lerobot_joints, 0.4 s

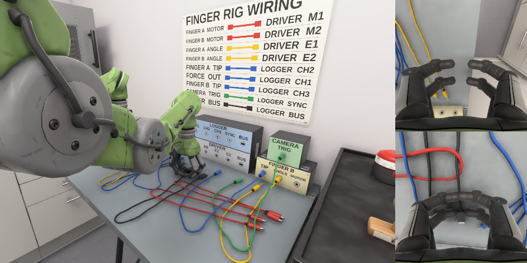R joints -26 15 33 51 138 122 62, 532 22 -4, 0 0 -100, -20 98 0, 0, tips 18 -8 129, 18 3 129, -18 13 129, -18 -15 129. L joints 16 -17 66 61 125 141 18, 465 311 60, 0 0 -100, 1 100 0, 21, tips 18 18 131, 18 -19 130, -18 -18 131, -18 18 131. Torso joints 722. Base. Camera 86 -402 370, 73 61 -32, 65 -76 1
{"right_j1.pos": -25.8, "right_j2.pos": 15.0, "right_j3.pos": 32.8, "right_j4.pos": 50.7, "right_j5.pos": 138.3, "right_j6.pos": 121.7, "right_j7.pos": 62.2, "right_grip.pos": 0, "right_thumb_x.pos": 17.9, "right_thumb_y.pos": -7.7, "right_thumb_z.pos": 128.9, "right_index_x.pos": 18.4, "right_index_y.pos": 2.8, "right_index_z.pos": 128.7, "right_middle_x.pos": -18.4, "right_middle_y.pos": 13.5, "right_middle_z.pos": 129.2, "right_ring_x.pos": -18.4, "right_ring_y.pos": -14.6, "right_ring_z.pos": 129.5, "left_j1.pos": 16.3, "left_j2.pos": -17.4, "left_j3.pos": 66.4, "left_j4.pos": 60.5, "left_j5.pos": 125.0, "left_j6.pos": 141.2, "left_j7.pos": 18.4, "left_grip.pos": 17, "left_thumb_x.pos": 18.5, "left_thumb_y.pos": 18.4, "left_thumb_z.pos": 130.9, "left_index_x.pos": 18.4, "left_index_y.pos": -18.6, "left_index_z.pos": 130.4, "left_middle_x.pos": -18.4, "left_middle_y.pos": -17.9, "left_middle_z.pos": 130.6, "left_ring_x.pos": -18.4, "left_ring_y.pos": 17.8, "left_ring_z.pos": 130.6, "t1.pos": 722.3, "forward.pos": 0.0, "left.pos": 0.0, "turn_left.pos": 0.0}

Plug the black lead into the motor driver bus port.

{"right_j1.pos": -25.3, "right_j2.pos": 13.7, "right_j3.pos": 37.3, "right_j4.pos": 51.3, "right_j5.pos": 134.6, "right_j6.pos": 127.9, "right_j7.pos": 58.4, "right_grip.pos": 0, "right_thumb_x.pos": 18.1, "right_thumb_y.pos": 7.9, "right_thumb_z.pos": 117.3, "right_index_x.pos": 18.4, "right_index_y.pos": -20.4, "right_index_z.pos": 109.8, "right_middle_x.pos": -18.4, "right_middle_y.pos": -11.5, "right_middle_z.pos": 111.6, "right_ring_x.pos": -18.4, "right_ring_y.pos": 11.2, "right_ring_z.pos": 111.8, "left_j1.pos": 16.3, "left_j2.pos": -17.5, "left_j3.pos": 66.4, "left_j4.pos": 60.5, "left_j5.pos": 125.0, "left_j6.pos": 141.2, "left_j7.pos": 18.4, "left_grip.pos": 17, "left_thumb_x.pos": 18.4, "left_thumb_y.pos": 18.4, "left_thumb_z.pos": 130.9, "left_index_x.pos": 18.4, "left_index_y.pos": -18.5, "left_index_z.pos": 130.5, "left_middle_x.pos": -18.4, "left_middle_y.pos": -17.8, "left_middle_z.pos": 130.7, "left_ring_x.pos": -18.4, "left_ring_y.pos": 17.7, "left_ring_z.pos": 130.6, "t1.pos": 722.3, "forward.pos": 0.1, "left.pos": 0.0, "turn_left.pos": 0.0}
